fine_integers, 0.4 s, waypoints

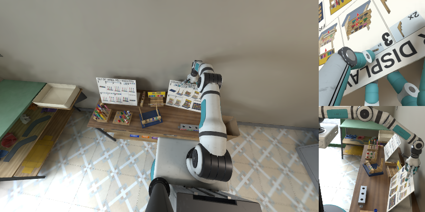R 779 -37 247, 0 0 -100, 99 -15 0, 1, tips 0 -6 145, 99 -32 140, 6 7 147, -6 7 147, -100 -32 140. Base. Camera 12 194 1084, 51 5 -86, 10 -99 0
77913,-3721,24675,-23780,-20462,28,66,0,-635,14521,9868,-3195,14042,573,734,14730,-561,745,14712,-9965,-3243,13986,0,0,0

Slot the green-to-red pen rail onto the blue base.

77659,-3695,24861,-23802,-20483,-14,991,0,1371,13069,9291,-3001,14409,-772,-1055,13166,781,-1043,13140,-9517,-3129,14316,1,-59,0
